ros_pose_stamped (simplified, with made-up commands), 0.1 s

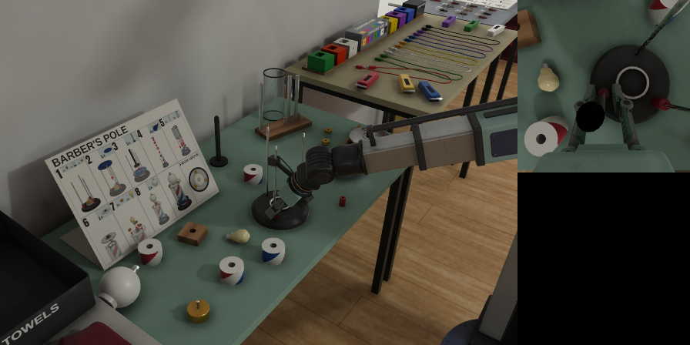R 343 -673 53, 0 -55 -84, -100 0 0, 28. Base. Camera 1225 -81 893, -67 -49 -56, -59 80 0
pose: {position: {x: 0.3431, y: -0.6728, z: 0.0526}, orientation: {x: 0.677, y: -0.679, z: 0.201, w: 0.203}}
gripper: {position: 0.0282}
base: {forward: 0.0000, left: 0.0000, turn_left: 0.000}

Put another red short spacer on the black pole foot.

pose: {position: {x: 0.3425, y: -0.6721, z: 0.0536}, orientation: {x: 0.677, y: -0.679, z: 0.201, w: 0.203}}
gripper: {position: 0.0281}
base: {forward: -0.0002, left: 0.0000, turn_left: 0.000}
